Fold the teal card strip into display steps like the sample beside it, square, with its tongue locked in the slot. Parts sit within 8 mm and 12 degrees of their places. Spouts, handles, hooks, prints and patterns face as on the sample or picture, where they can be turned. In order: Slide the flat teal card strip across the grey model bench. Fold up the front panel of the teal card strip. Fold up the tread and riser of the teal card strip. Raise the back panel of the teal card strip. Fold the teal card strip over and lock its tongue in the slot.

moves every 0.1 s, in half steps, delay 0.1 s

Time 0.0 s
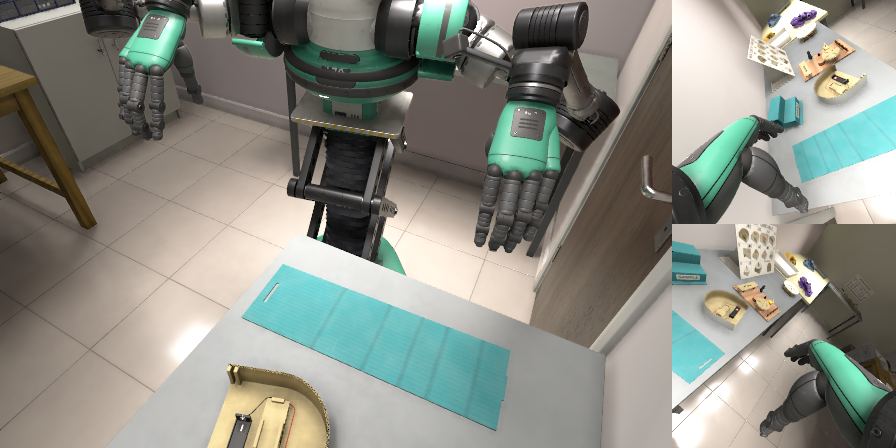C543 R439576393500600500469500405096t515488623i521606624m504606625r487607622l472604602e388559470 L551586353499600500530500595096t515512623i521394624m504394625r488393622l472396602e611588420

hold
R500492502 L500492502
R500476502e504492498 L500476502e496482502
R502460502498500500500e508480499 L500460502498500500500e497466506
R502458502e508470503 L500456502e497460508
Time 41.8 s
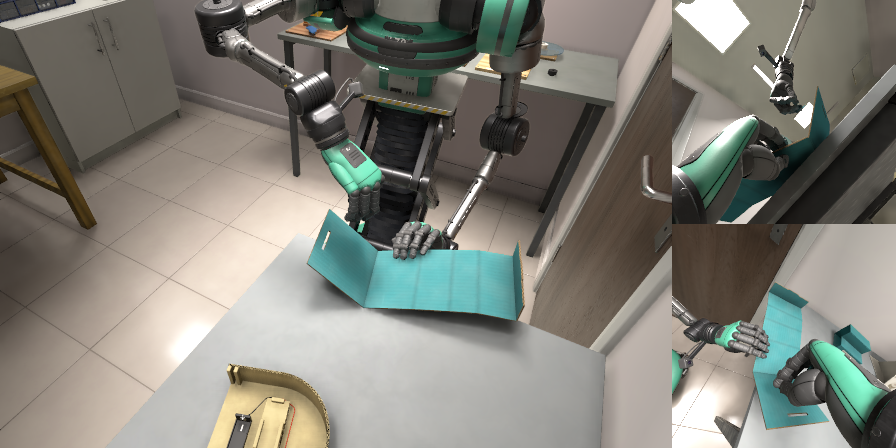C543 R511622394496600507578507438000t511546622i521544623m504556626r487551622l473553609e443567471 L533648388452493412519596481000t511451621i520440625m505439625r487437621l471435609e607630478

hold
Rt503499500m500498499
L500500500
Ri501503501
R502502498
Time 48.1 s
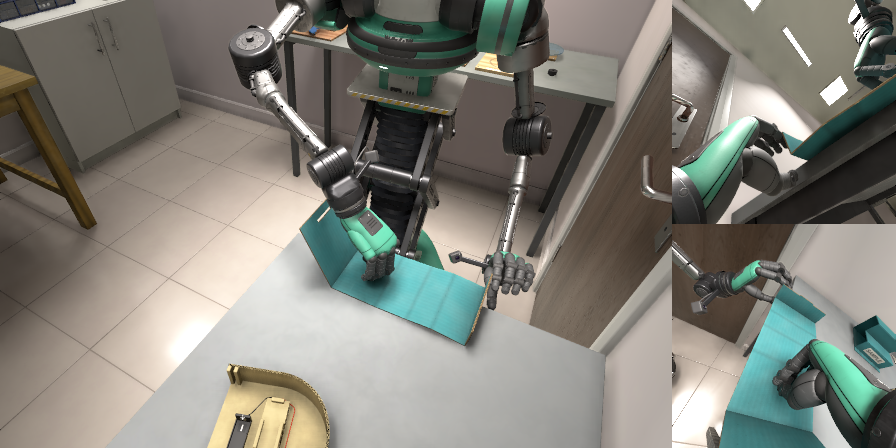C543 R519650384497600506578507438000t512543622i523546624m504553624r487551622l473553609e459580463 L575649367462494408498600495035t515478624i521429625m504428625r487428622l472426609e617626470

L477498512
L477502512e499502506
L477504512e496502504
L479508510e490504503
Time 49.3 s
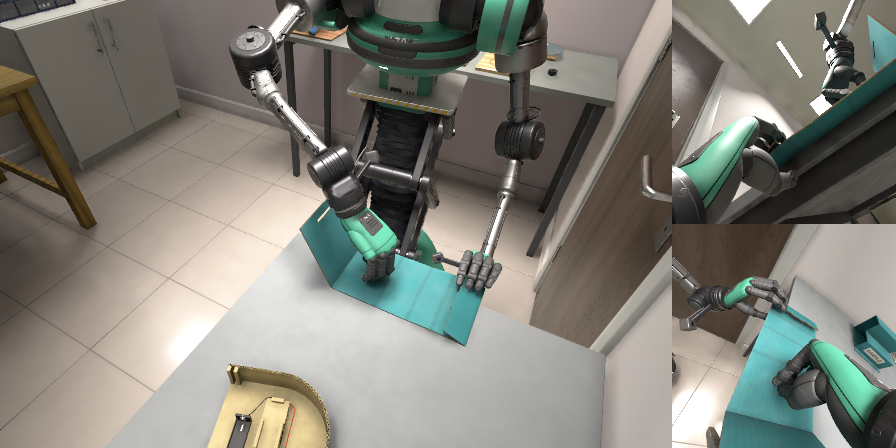C543 R520650384496600506578507438000t512542622i523546624m504553624r487551622l473553609e459580463 L562653372453492412501600491036t515478624i521427626m503426626r487428622l472426609e612627467

L486502505i500501500m501503499
L492502503m501504499
Li500499501
Li500499500m501504499
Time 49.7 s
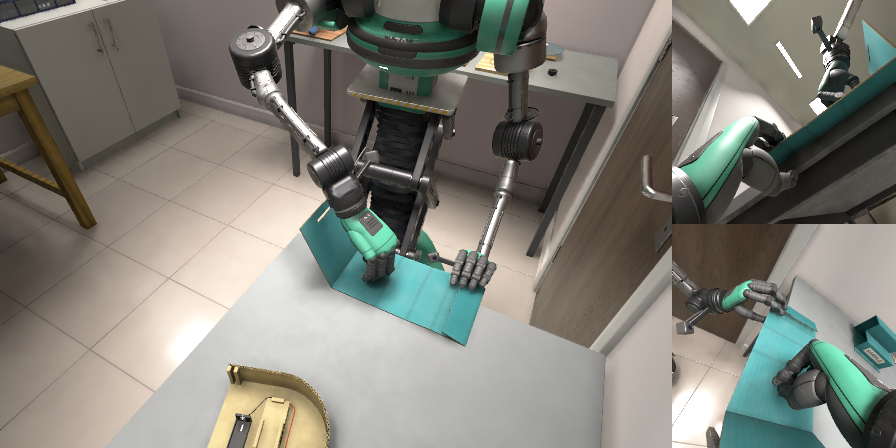C543 R520650384496600506578507438000t512542622i523546624m504553624r487551622l473553609e459580463 L560654373453493412501600491036t515478624i521429625m504426626r487428622l472426609e611628467

Lm501505499
Lt500497500i500504500m500503499r500503500l500503500
Lt500495500i500505500m500501499r500505500l500505500
Lt500495500i500505500r500505500
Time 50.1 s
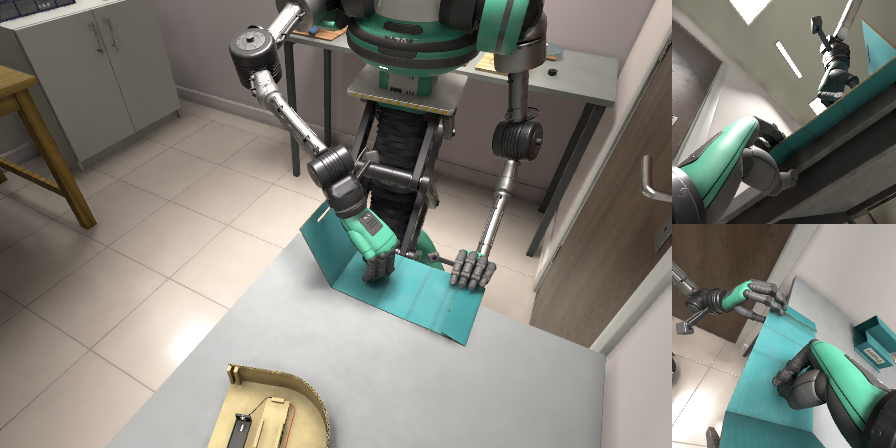C543 R520650384496600506578507438000t512542622i523546624m504553624r487551622l473553609e459580463 L559654373453493412501600491033t515477624i521430626m504427626r487429622l472427609e611628467

Lt500495500i500501500r500505500l500505500
Lt500495500m500501500r500500499l500505500
Lt500496500l500506500
Lt500496500l500506500
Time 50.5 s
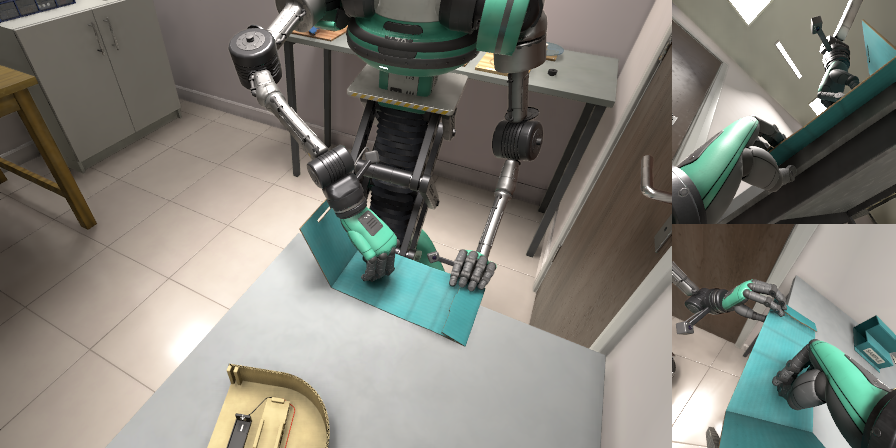C543 R520650384496600506578507438000t512542622i523546624m504553624r487551622l473553609e459580463 L559654373453493412501600491027t515470625i521432626m504426626r487431622l472434610e611628467

Lt500496500m500501500l500506500
Lt500496500r500499500l501501499
Lt500496500l501500499
Lt500496500
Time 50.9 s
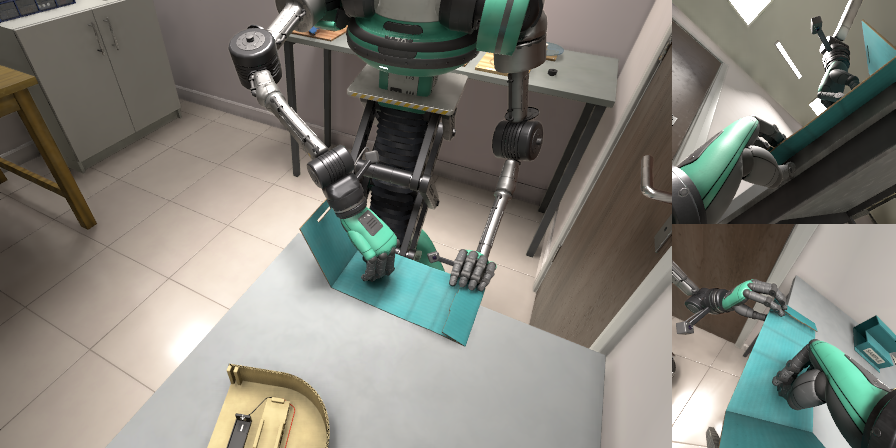C543 R520650384496600506578507438000t512542622i523546624m504553624r487551622l473553609e459580463 L559654373453493412501600491022t515466625i521432626m504425626r487430621l472436609e611628467

Lt500496500
Lt500496500l500501500
Lt500496500
Lt500496500
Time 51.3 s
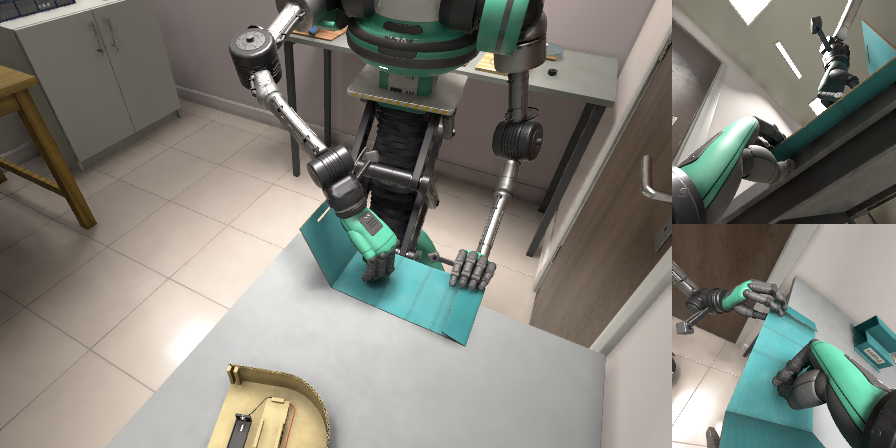C543 R520650384496600506578507438000t512542622i523546624m504553624r487551622l473553609e459580463 L559654373453493412501600491018t515461625i521432626m504425626r487429621l472435609e611628467

Ri501504501 Lt500498499i500503499m500502499l501498500
Rt502502500 Lt501489495i500508498m500505498r500501500
Lt502479489i499514496m500509497r501502500
Lt503473485i499517494m501511497r501504499l500500499
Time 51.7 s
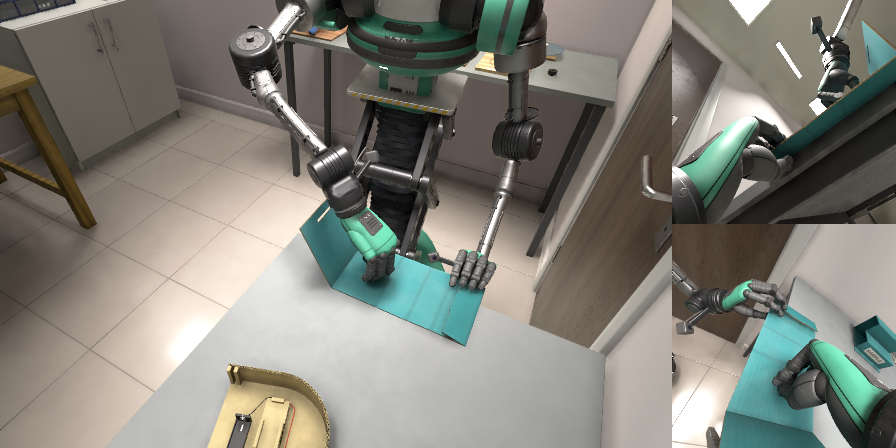C543 R520650384496600506578507438000t512542622i523546624m504553624r487551622l473553609e459580463 L559654373453493412501600491007t516453622i521434625m504426625r487430621l473434609e611628467

Rt502507498i500502500m500499501 L500502500t503481489l500501500
Rt504519492i499495497m500496499 Lt502486492i500515495m500505499
Rt506530485i498489494m500494498 Lt500492496i500512496m500503499r500501500
Rt506530485i498489494
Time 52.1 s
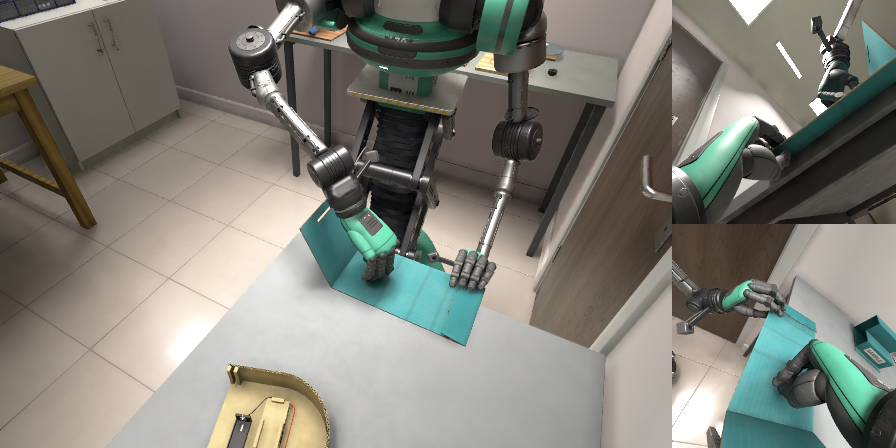C543 R519650384496600506578507438000t512545622i523545624m504552623r487551622l473553609e459580463 L559654373453493412501600491000t517448620i521435625m504430624r488432620l473434609e611628467

Ri500489494m500494498 Lt501489494i499513496l500499500
Ri502490494 Lt501490495i499512497
L500500498500500498500t500491496i499511497
R500512498 L500496498495500488500
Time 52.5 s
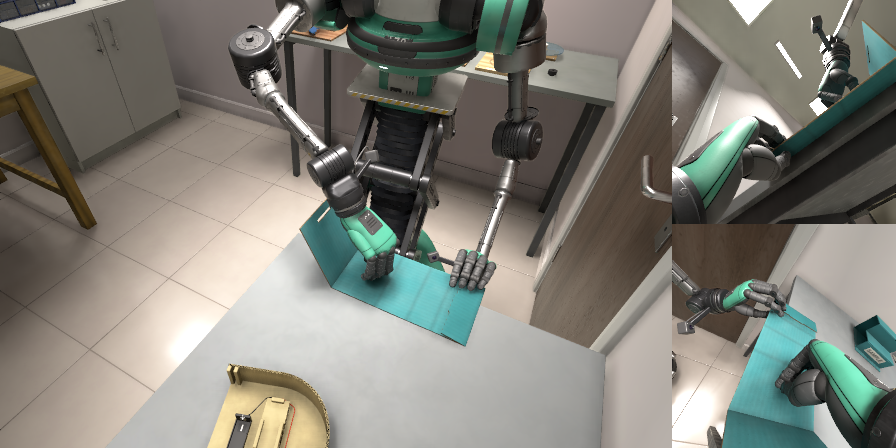C543 R519650384496600506578507438000t509547622i518545623m503553623r487551622l473553609e459580463 L559654373453493412501600491001t517449620i521436625m504430624r488433621l473434609e611628467

R500514498t509528486 L502492498490500479500l500501500
R502516496 L502486496486500473500t501490495i500512496m500502500r500501500
L502484496483500469500
R500518496502498500500 L502484498481502467500
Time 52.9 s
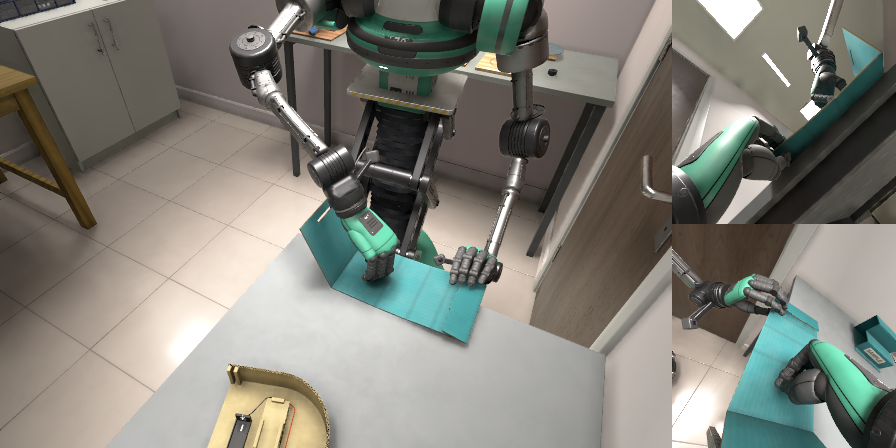C543 R520650384496600506578507438000t510548622i519545623m503552623r487551622l473553609e460580463 L560652373452493413514598485001t516449620i520436625m504430624r488433621l473434609e615627467

L500484498481502467500
R498518500 L498484498483500467500
L498484500483500467500
L496482500481500467500
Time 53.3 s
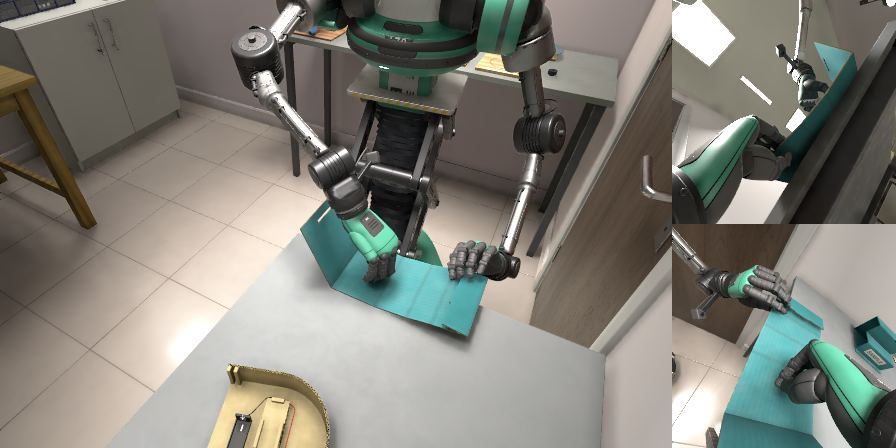C543 R520650383496600506579507439000t510548622i519546623m503553623r487551622l473553609e460581463 L560648373450494414540587471002t517450621i520436625m504430625r488434621l473434609e623624467

L494482500481500467500t499488494m500503499r500501500
L492482501483502467500t499487493
L490482503483502467500t499484491i500514495m500503499r500502500l500501500
L486482505486500471500t500481489i500516494m500503499r500502500
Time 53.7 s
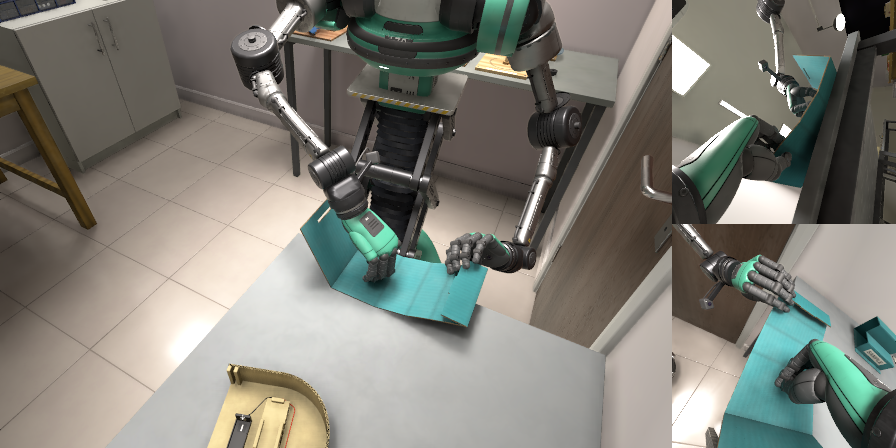C543 R520650383496600506579507439000t510548622i519546623m503553623r487551622l473553609e460581463 L559643374449495414559571461002t517450621i520436625m504431624r488434621l473434609e631620468

L481484508488500477500t500479488r500503500
L475484512493502487500i501516494l500499500
L469488515497502492500r500504499
L463494517500502498500t504479488m500501500
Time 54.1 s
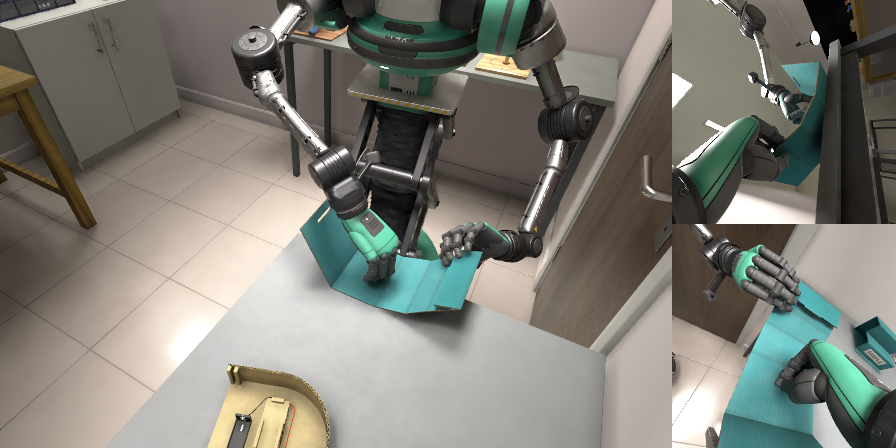C543 R520650383496600506579507439000t510548622i519546623m503553623r487551622l473553609e460581463 L556639375448496415568559456001t513450621i520437624m504433624r487434621l473435609e636616468

L461500517504500506500
L463506517509500515500t508479488i499514495r501506498l500502500
L465512517514500523500i499512496
R498518502502500500500 L465516515516502527500t511478488r501506498
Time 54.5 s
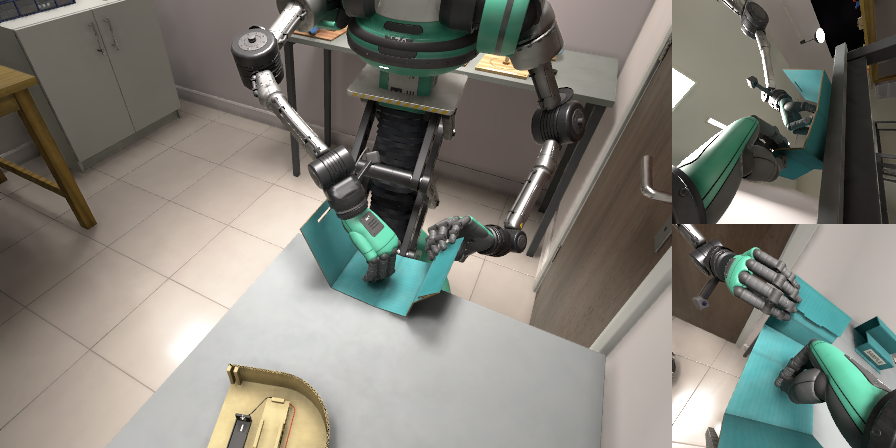C543 R520650383496600506579507439000t510548622i519546623m503553623r487551622l473553609e460581463 L549639379449495414564564458000t509451620i521441623m504434624r487433622l472433610e633618471

L467518515516502529500i500508497
L473520512516500527500t513477488
L477522510516500525500t509477488i499510496m500504499r501504499
L481520508514500521500
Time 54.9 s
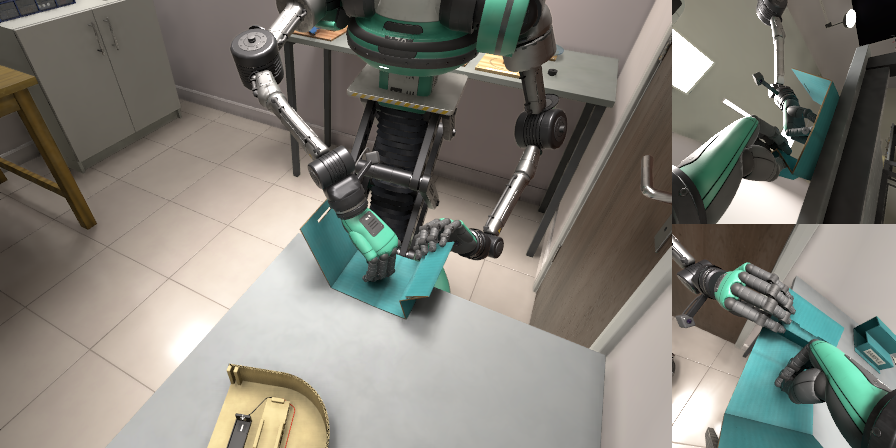C543 R520650383496600506579507439000t510548622i519546623m503553623r487551622l473553609e460581463 L544642382449494414551579465000t510450620i521442623m504434624r487432621l472433610e625623473

L482516505511500517500i499511496
L484514505507500511500m500503499
R498518502
Lt512478489r500505499
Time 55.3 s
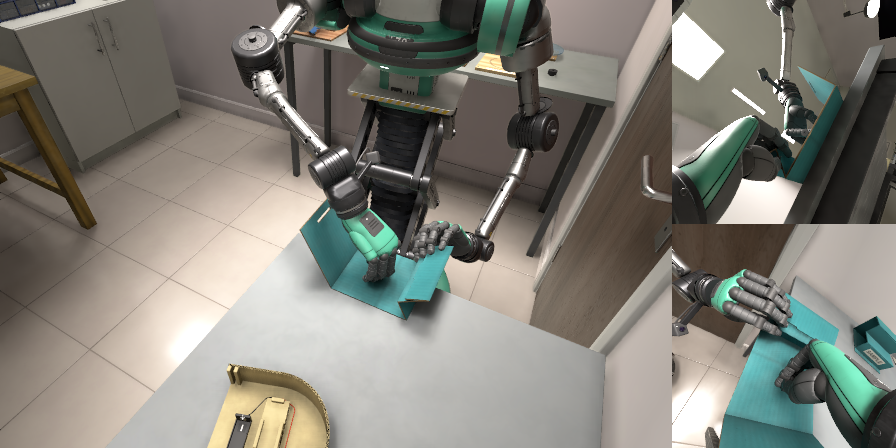C543 R520650383496600506579507438000t510548622i519546623m503553623r487551622l473553609e460581463 L544643382450493414543584468000t506449619i521447622m504436623r488431622l471432610e621625473

hold
hold
Lm500504499
Lt513478489
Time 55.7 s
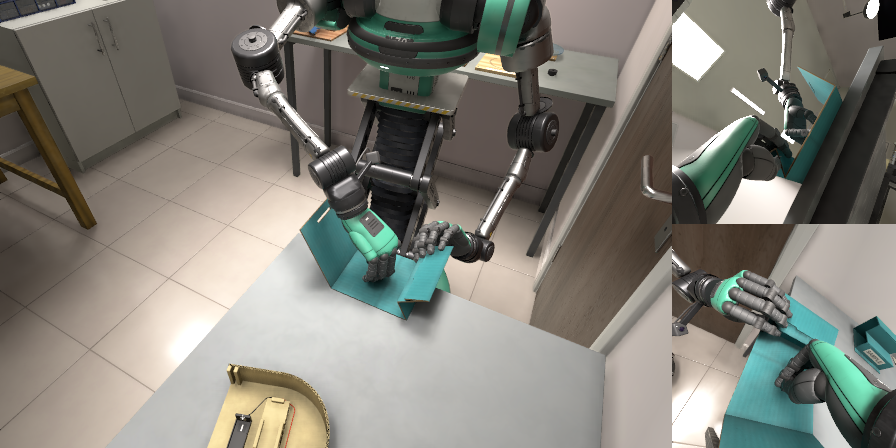C543 R520650383496600506579507438000t510548622i519546623m503553623r487551622l473553609e460581463 L543644382449494414543584468000t505448619i521447622m504435624r487431622l471432610e621625473

Li499506498
hold
hold
Lt513477488i500507497
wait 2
Lm501505498
L488508503t510483492i500504498m500504499r501504499l501503499
L496502498500500498500t504494498i500501500m500501500r500501500l500501500
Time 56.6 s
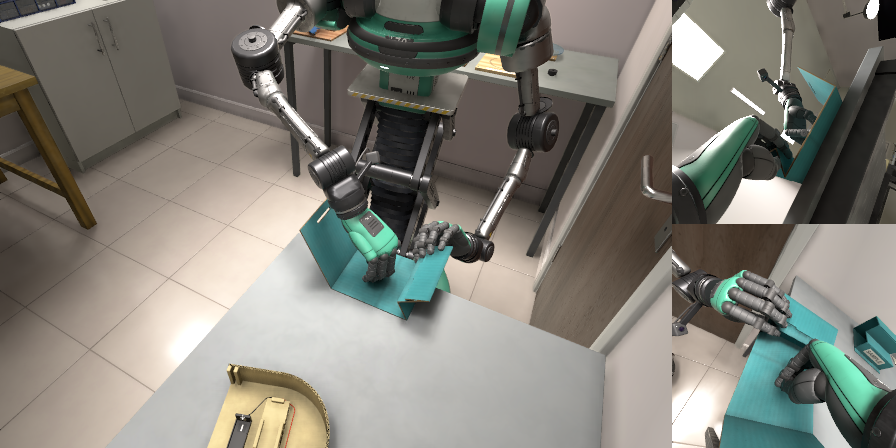C543 R520650383496600506579507438000t510548622i519546623m503553623r487551622l473553609e460581463 L543644382449494414543584468000t505448620i521449622m504435624r487431622l471432610e621625473

L507496491495500490500t500501500i500499500m500499500r500499500l500499500
R498516502 L519490484493498487500t500501500i500498500m500499500r500499500l500499500
R498514502 L528486480493498489500t500501500i500497500m500498500r500498500l501498500
L531488481500498500500t501501499i500497500m500497500r500498500l501498500
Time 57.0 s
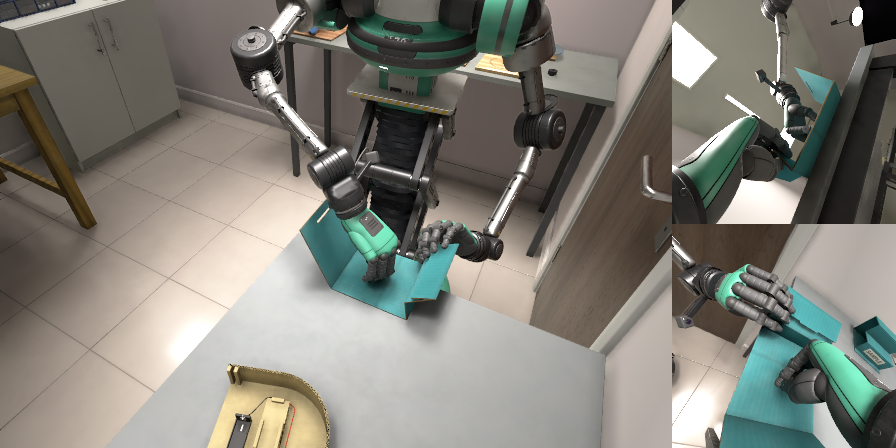C543 R520650383497600506579506439000t510549622i519546623m503553624r487551622l473553609e460581463 L546642380449495414550579465000t504452620i521448622m504434624r487428622l470431610e625624472

Rm502492497 L529492484507498511500t503507500i500493501m500494500r500496500l501495500
L523494490509500515500t506523502i500482503m500488501r501493499l501491499
L520494498507500515500t507533502i500476503m500484501r501490499l501489499e504498502
R498514504 L518494523505500510500t509535501i500475502m500482501r502482499l501485499
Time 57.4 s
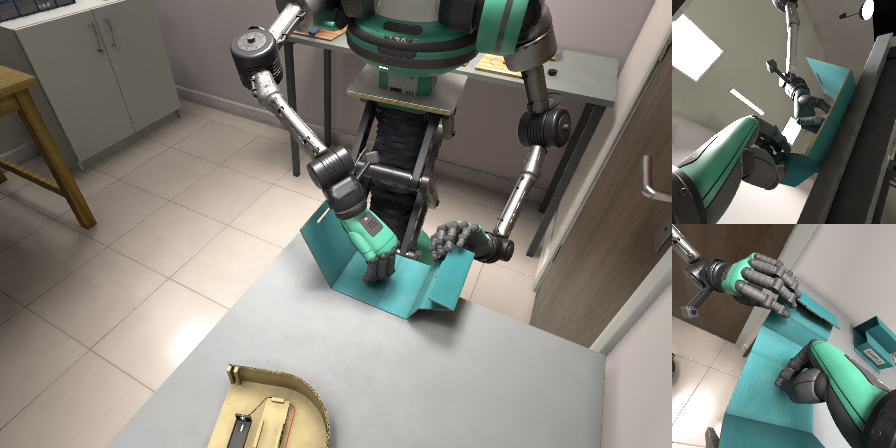C543 R520650383497600506579506439000t510549622i519546623m504554624r487551622l473553609e460581463 L552640378449494414545583468023t508467622i521433624m504424625r487421622l472423609e627622472

L516494543t505521501i500483500m500484500r500483500l501487499
L514492551t502508501i500493500m500491500r500492500l501493499
L510494547i500499500m500498500r499501500l500499500
L506496528t500499501m500502500r500504500l500502501
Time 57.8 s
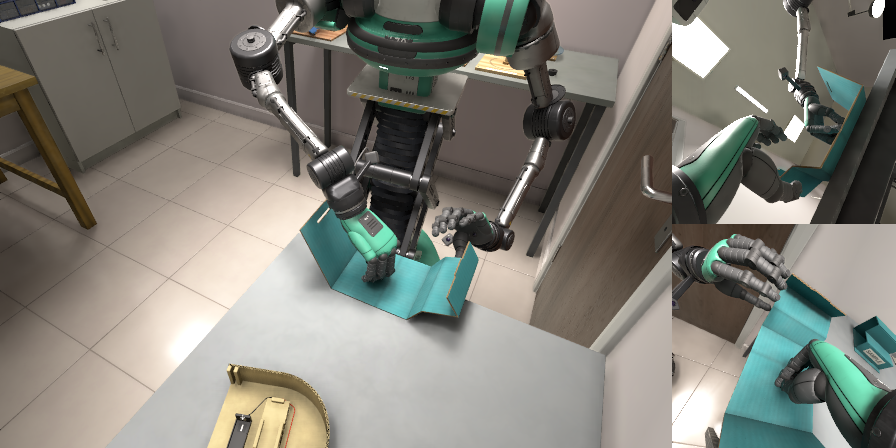C543 R520650383496600506579506439000t510549622i519546623m504554624r487551622l473553609e460581463 L555638387449494414543585469068t514493624i521413625m504407625r488405622l473409608e632620478

L501500508500500502500m500504500r500505500l500502501
Lm500504500r500504500
Lm500505500r500505500l500501500
Rt508523488i501489495m500493498 L500500498
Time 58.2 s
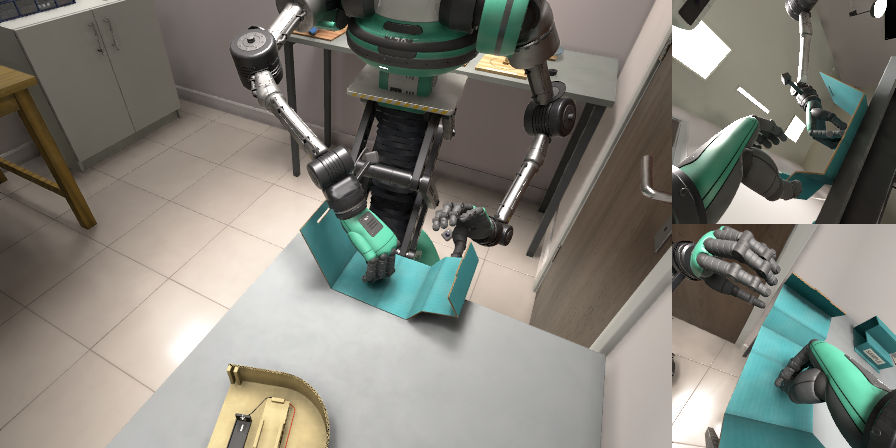C543 R520650383497600506579506439000t510549622i519546623m504554624r487551622l473553609e460581463 L555638389450494414542586469065t515492625i521414625m504411625r487410622l472411609e633620481

Rt508515492i502494497m500496499
Rt506506497i503499500m500498501
Rt505497500i504503502m500501502 L500502498
Rt503496500i502504502m500502502
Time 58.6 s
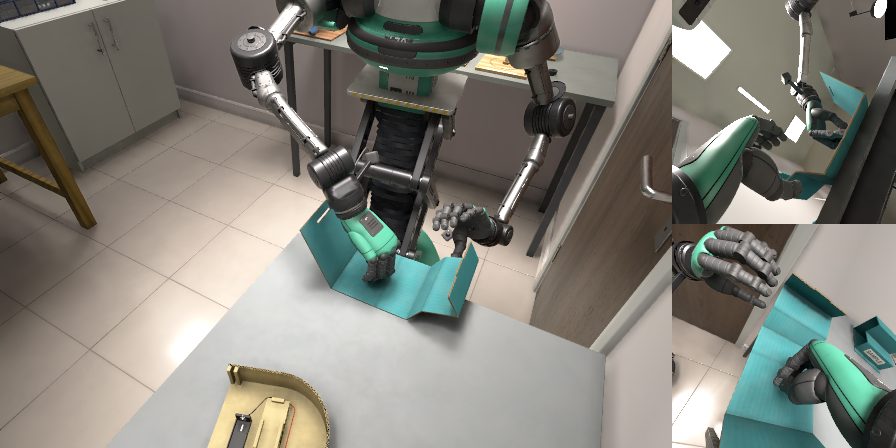C543 R520650383497600506579506439000t512548622i522546624m503554623r487551622l473553609e460581463 L556638389450494414542586469064t515492625i521414625m504414625r488413622l472411609e633620481

L500502498
Rt502499500i501505502
Rt502499500i502506502
Rm499503503 Le509494491
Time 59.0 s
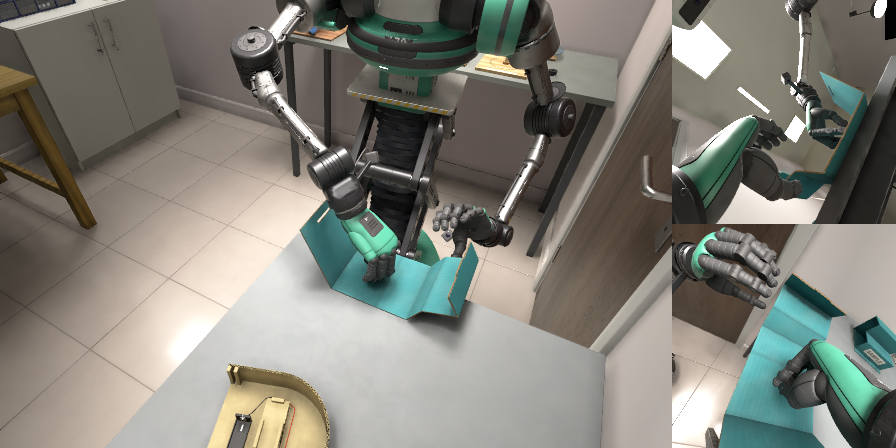C543 R520650383497600506579506439000t512545621i522545624m503553623r487551622l473553609e460581463 L556638389449494414542586469064t515492625i521414625m504414625r488413622l472411609e633620481

Rt502499500 Le522484474
Le529478461
Le529476457
Rt501498500i502506502 Le526474456
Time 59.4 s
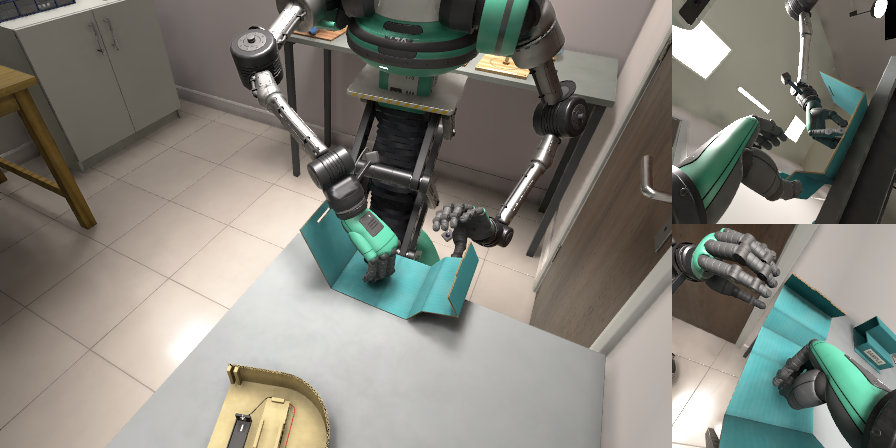C543 R520650383497600506579506439000t512545621i523546624m503553624r487551622l473553609e460581463 L556638389449494414542586469064t515492625i521414625m504414625r488413622l472411609e636617476

L494502502t500496500i500505500m500505500r500505500l500506500e515482465
L485506507502500504500e495500486
L467514517507498511500i500505500m500505500r500505500l500505500e474520506
L448520528509498517500t500497500i500505500m500505500r500505500l500505500
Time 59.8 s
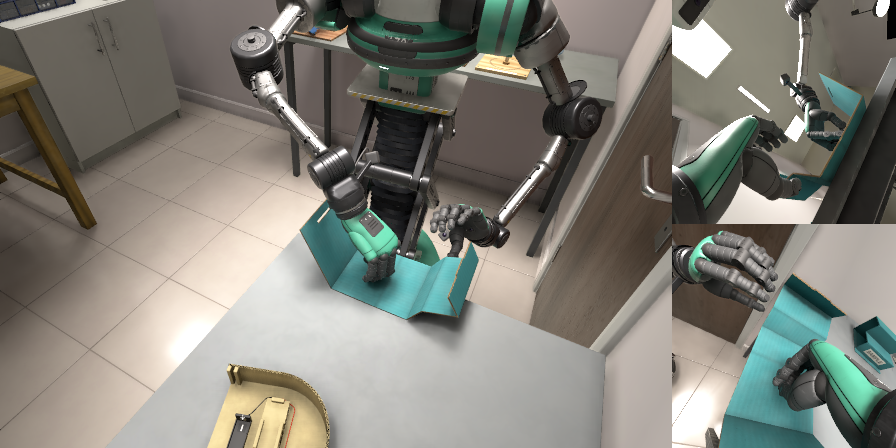C543 R520650383497600506579506439000t512544621i523546624m503553624r487551622l473553609e460581463 L553639390450494414540587471056t515489625i521418625m504418625r488417622l472417609e639614470

Rm500503502 L435526538512498521500t500496500i500505500m500505500r500505500l500505500
L427530542512498523500i500505500m500505500r500505500l500505500
L425530542512498523500t500496500i500505500m500505500r500505500l500505500
Ri502506502 L427528540512498521500t500496500i500505500m500505500r500505500l500505500
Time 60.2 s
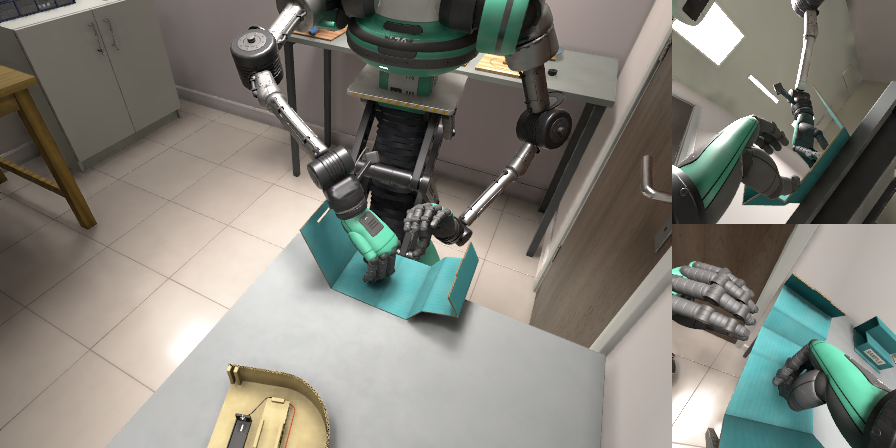C543 R520650383497600506579506439000t512544621i523546624m503553624r487551622l473553609e460581463 L539645398452493412525594478046t515486625i521424625m504424625r488423622l472423609e627623474

L435526534509500515500t500495500i500505500m500505500r500505500l500505500
L448520522507500509500t500495500i500505500m500505500r500505500l500505500
Rm500502502 L459514509t500495500i500505500m500505500r500505500l500505500
L465510495t500495500i500505500m500505500r500505500l500505500
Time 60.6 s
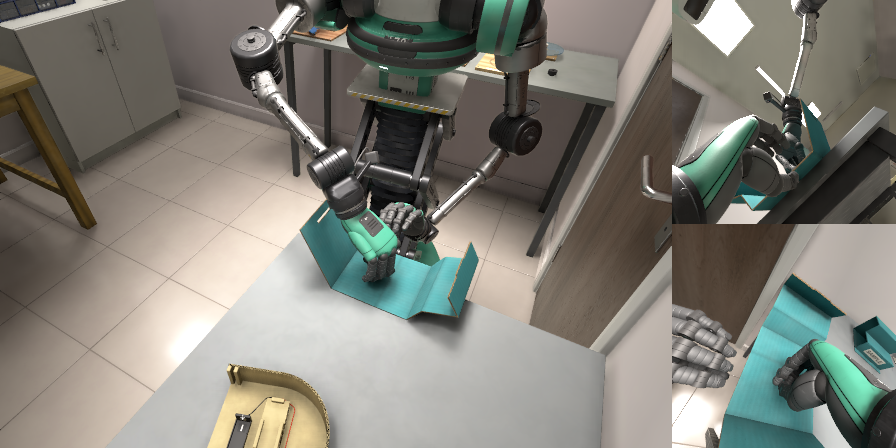C543 R520650383497600506579506439000t512544621i523546624m503553624r487551622l473553609e460581463 L527650404454493412515598484034t515480625i521431625m504431625r488430622l472430609e613628477

L472508480t500494500i500505500m500505500r500505500l500505500
L477504470t500494500i500505500m500505500r500505500l500505500
L483502469t500494500i500505500m500505500r500505500l501505500
L486500473t500494500i500505500m500505500r500505500l501505500
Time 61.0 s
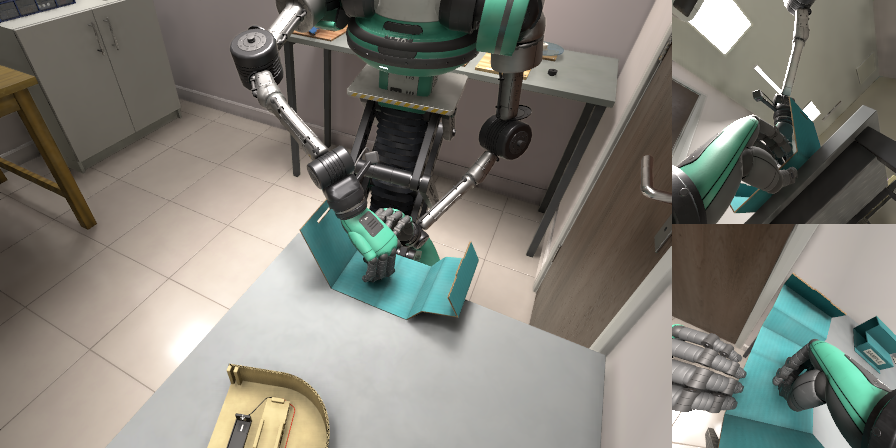C543 R520650383497600506579506439000t512544621i523546624m503553624r487551622l473553609e460581463 L521651400454493412515598484021t515473625i521437625m504437625r488436622l472436609e606630475

Rm500501501 L490500481t500494500i500505500m500505500r500505500l500505500
Lt500494500i500505500m500505500r500505500l500505500
L500500496t500494500i500506500m500505500r500505500l500505500
Lt500494500i500506500m500505500r500505500l500505500
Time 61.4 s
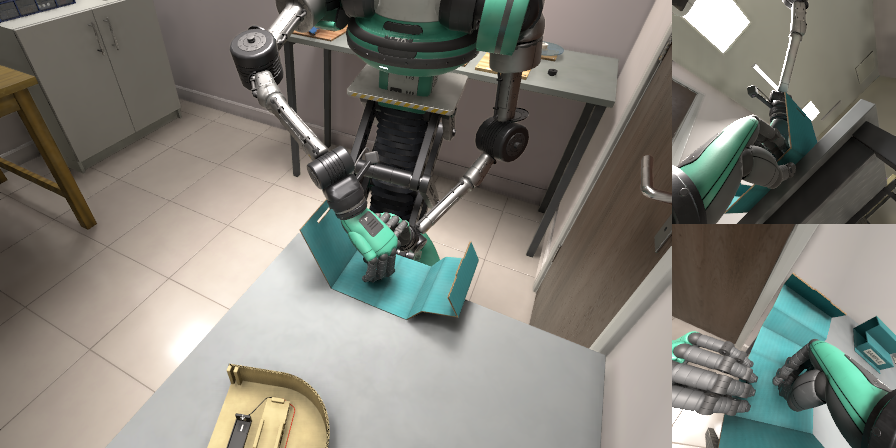C543 R520650383497600506579506439000t512544621i523546624m503553624r487551622l473553609e460581463 L519651397454493412516598484008t515466625i521443626m504443625r488443622l472442609e603630472

Lt500494500i500506500m500505500r500505500l500504500
R500508502t501497501i503507503m500502502r500502500l499502501 Lt500494500i500501500m500504500r500504500
R506494501500498502500t501486503i503517505m500510503r499512501l498511502 Lt501488496i499508497m500502499r500506500l500504500
R512474499496498504500t501473502i503530505m499518502r500522501l499520501 Lt502477489i498515493m501504496
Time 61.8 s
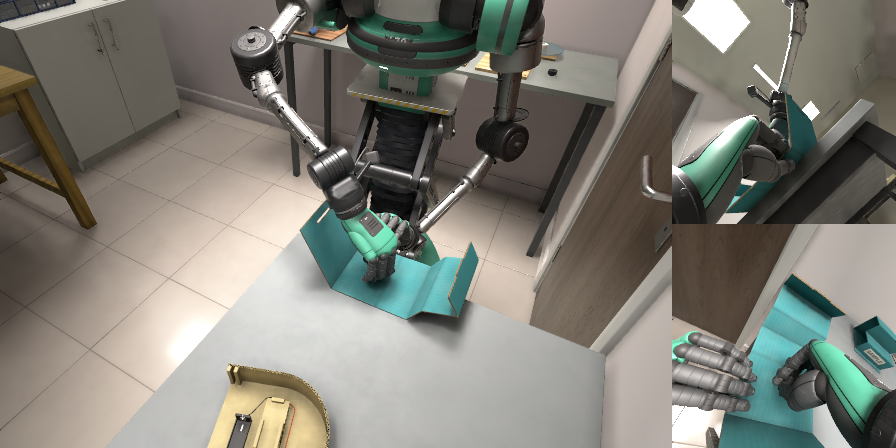C543 R520650383496600507579507439000t512543621i524548625m503554624r487552622l472554610e460581463 L519651397454493412516598484000t515462626i521446627m504449626r488448622l472447609e603630472

R520448494493498507500t501472501i502528501m500521500r500525500l501524499 Lt504466482i498519490m501507495
R521428492491496507500i498518498m501515499r501516499e495454488
R520420494491494509500t501492500i498509498m501509499r500508499l501509499 Lt504466483i499520490m500508497r501506497l500501500
R510420501489494511500i497504498 Lt503468484
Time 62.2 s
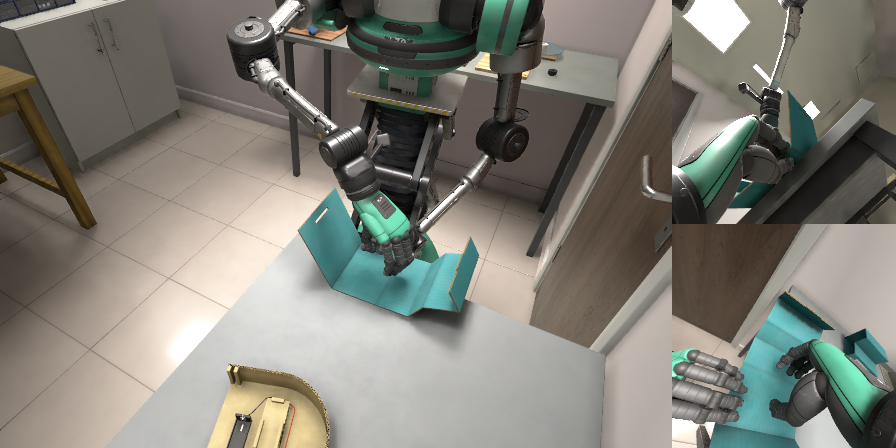C543 R524638382492600501580507440049t513514623i525578627m504576625r488578622l472579609e459575461 L519651397454493412515598484000t516459624i523447626m505449624r487451622l472450609e603630472

R503422512485494511500t501500501m500502500 Li497522490
R492424525481492514500t501501501
R485424539475490518500i499500500
R482428548474488522500e452442530 L500498500498500498500
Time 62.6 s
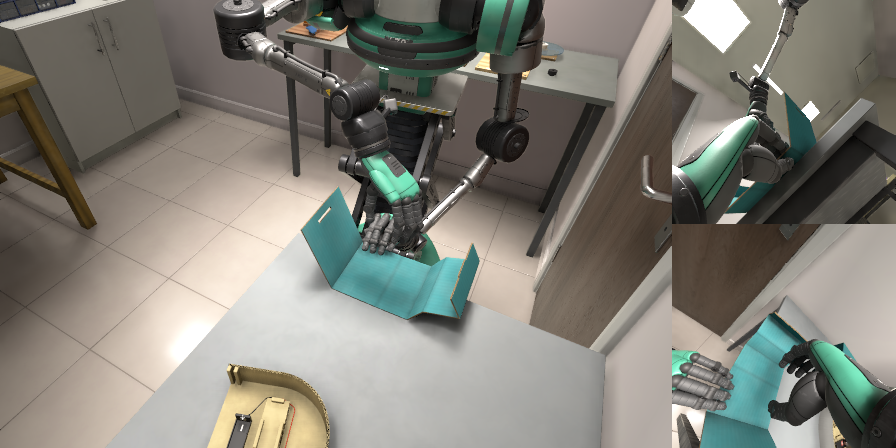C543 R523621384483598487582507444051t514513624i523580626m504579625r487579622l472581610e455565462 L519651397454493412516598484000t516459624i520446626m504449625r487453622l472451609e604630472

R482434552474488522500t500501500 L500496502495500492500
R484444549474488522500t501501500i499499499 L500496502491500483500
R490456545474488522500 L500494500488500475500
R497468538476488520500 L500492500486500471500
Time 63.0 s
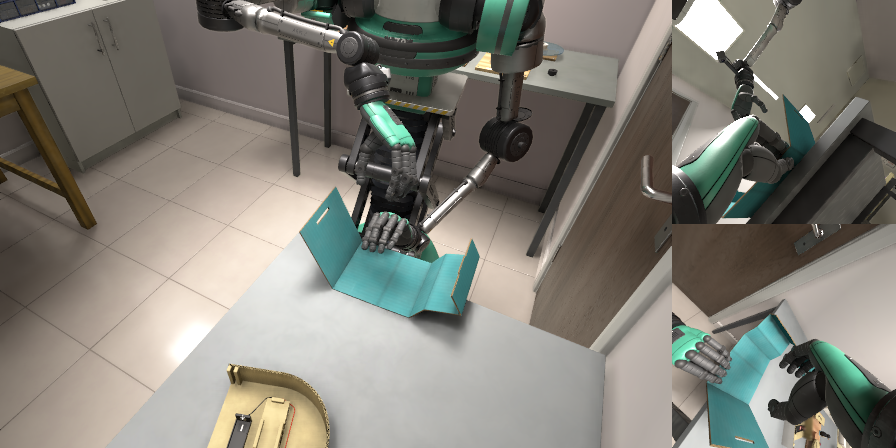C543 R519607394470589465586509449050t515514624i522579626m504579625r487579622l472581610e445554469 L519650397453493412524595480000t516459624i520446626m504450625r487454621l472451609e606630472

R504480530477490518500 L500492502483500469500
R510490523479490518500 L500492500483500467500t502469484i499524489r501503499e539488487
R514496521479490518500 L498490500483500467500
R518498521477490518500 L498490500481502467500
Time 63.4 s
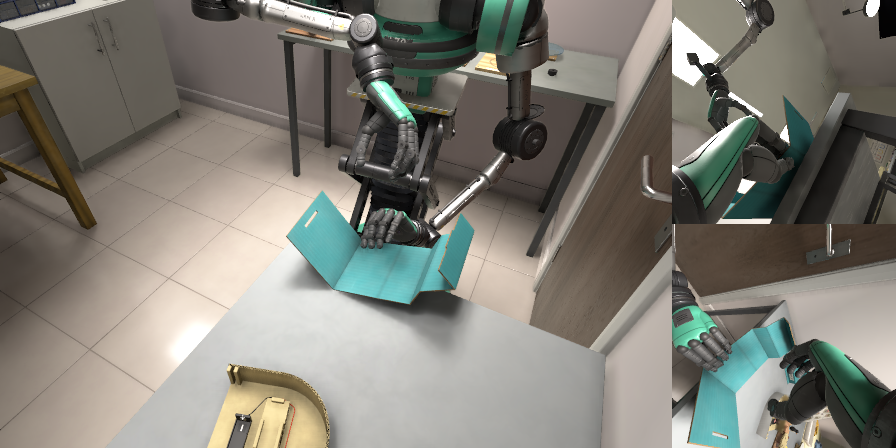C543 R520602399462576448588513454050t515514624i521579625m504579625r487579622l472581610e442550472 L519649397452494412546584470000t516459624i520446626m504450625r488454621l472451609e613628471

R520500522476490520500 L500494502483502467500
R522498522474490522500e515492487 L500494502483500467500
R524498520476490520500e519490484 L498494502483500467500
R521498516477490518500 L496494500481500467500
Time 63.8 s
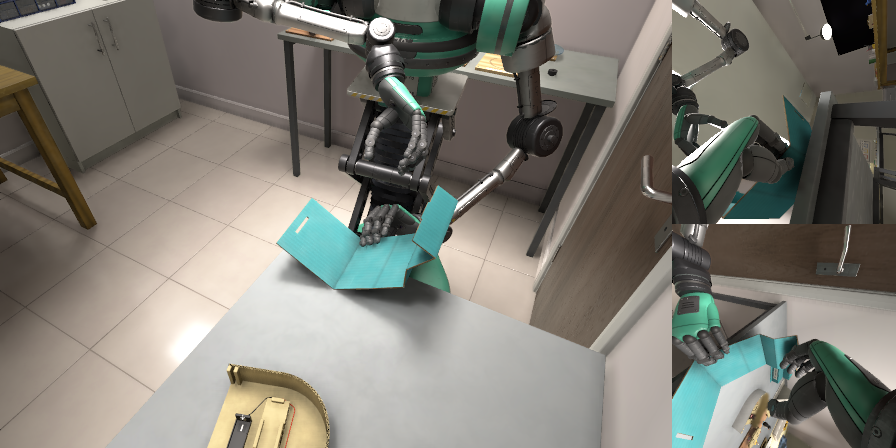C543 R524601403456559432589517458050t515514624i521579625m504579625r487579622l472581610e444550470 L519647397451495413564566460000t516459624i520446626m504450625r488454622l472451609e621625469

R519500514479490516500 L496496502481500467500
R517500515481492514500 L496496502483502467500
R515500513483494513500 L496496502483502467500
R515500511485494511500 L496494502486500471500
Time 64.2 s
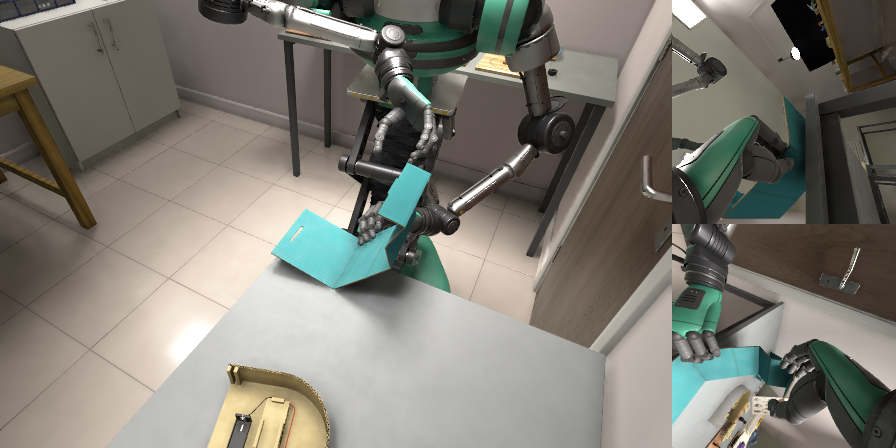C543 R528600406456543421590521461050t515514624i521579625m504579625r487579622l472581610e447550467 L518646398449497414577542453000t516459624i520446626m504450625r488454622l472451609e626622468

R511500507489494509500 L498496502488500479500
R506500505495496506500 L498498502493500487500
R502500502 Lt501469484i499524488
L500498500
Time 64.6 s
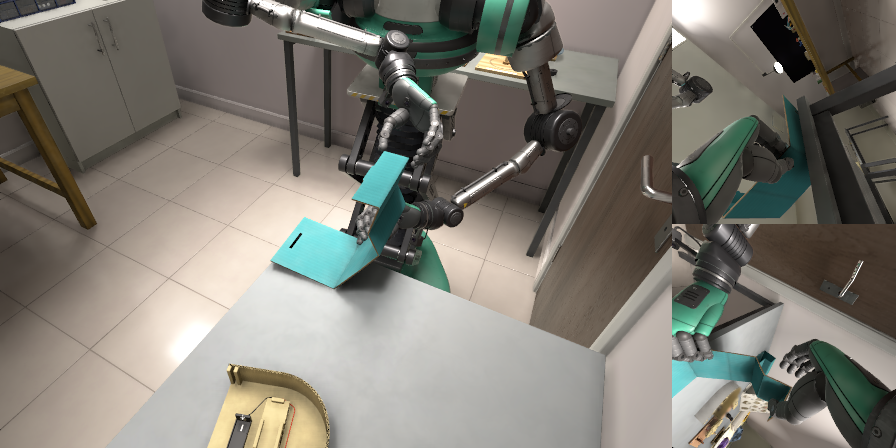C543 R530600407456535417590524462050t515514624i521579625m504579625r487579622l472581610e450550465 L517646398449498414582527451000t516459624i520446626m504450625r488454622l472451609e629620467

hold
hold
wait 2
L498500502
hold
